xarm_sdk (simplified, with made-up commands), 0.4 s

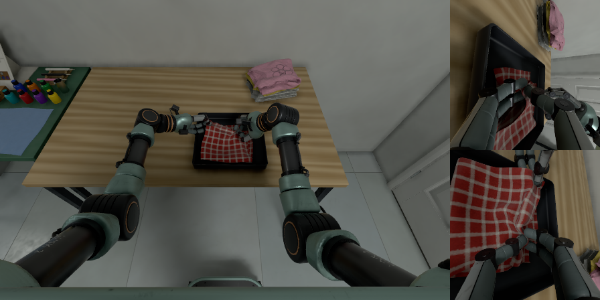R 660 -53 862, 45 47 -76, 85 2 52, 0, tips 0 -5 143, 12 6 145, -12 6 144. L 686 64 865, 42 -77 -48, 0 -53 85, 0, tips 0 5 143, 12 -5 145, -12 -6 145. Base. Head 0 54. Camera 127 0 1478, 58 0 -81, 0 -100 0
right.set_servo_cartesian([659.6, -53.1, 861.8, 145.7, -22.9, 106.2])
right.set_gripper_position(0)
right.move_thumb(0.0, -5.1, 142.5)
right.move_index(11.5, 6.5, 144.8)
right.move_middle(-11.5, 6.2, 144.3)
left.set_servo_cartesian([686.2, 64.5, 865.3, 119.4, -12.5, 21.3])
left.set_gripper_position(0)
left.move_thumb(0.0, 5.4, 143.0)
left.move_index(11.5, -4.5, 145.3)
left.move_middle(-11.5, -6.2, 144.9)
base.move(0.0, 0.0, 0.0)
head.move(-0.1, 54.3)

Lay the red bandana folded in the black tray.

right.set_servo_cartesian([665.3, -53.7, 859.1, 141.6, -22.1, 107.8])
right.move_thumb(0.0, 13.4, 131.4)
right.move_index(11.5, -10.2, 136.6)
right.move_middle(-11.5, -9.1, 136.5)
left.set_servo_cartesian([690.9, 64.1, 863.5, 127.9, -9.7, 22.3])
left.set_gripper_position(3)
left.move_thumb(0.0, -14.4, 131.2)
left.move_index(11.5, 12.1, 136.6)
left.move_middle(-11.5, 10.8, 135.9)
base.move(-0.2, 0.0, 0.0)
